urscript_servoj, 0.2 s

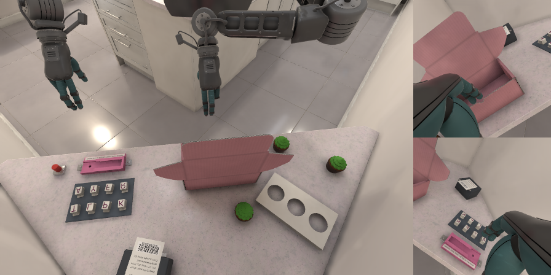R joints 16 139 -45 138 78 -11 45, 360 -442 234, 0 0 -100, 100 0 0, 96, tips 15 -12 123, 23 106 124, 6 106 125, -10 40 66. L joints 82 14 -97 121 44 -98 107, 384 -61 170, 0 0 -100, -100 0 0, 96, tips 15 12 123, 23 -106 124, 6 -106 125, -10 -40 66. Torso joints 388. Base. Camera 865 -127 666, -55 8 -83, 14 99 0
servoj([0.2795, 2.4262, -0.7852, 2.4098, 1.3573, -0.1851, 0.7905]) # right
rq_move(0) # right
set_thumb([0.015, -0.012, 0.123]) # right
set_index([0.023, 0.106, 0.124]) # right
set_middle([0.006, 0.106, 0.125]) # right
set_ring([-0.010, 0.040, 0.066]) # right
servoj([1.4387, 0.2413, -1.6974, 2.1113, 0.7638, -1.7022, 1.8651]) # left
rq_move(0) # left
set_thumb([0.015, 0.012, 0.123]) # left
set_index([0.023, -0.106, 0.124]) # left
set_middle([0.006, -0.106, 0.125]) # left
set_ring([-0.010, -0.040, 0.066]) # left
set_torso([0.388])
set_base([0.000, 0.000, 0.0000])

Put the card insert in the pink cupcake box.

servoj([0.2845, 2.4006, -0.7799, 2.3979, 1.3837, -0.2065, 0.7384]) # right
set_middle([0.005, 0.106, 0.125]) # right
set_ring([-0.010, 0.039, 0.067]) # right
set_middle([0.005, -0.106, 0.125]) # left
set_ring([-0.010, -0.040, 0.067]) # left
set_base([0.000, 0.000, 0.0002])
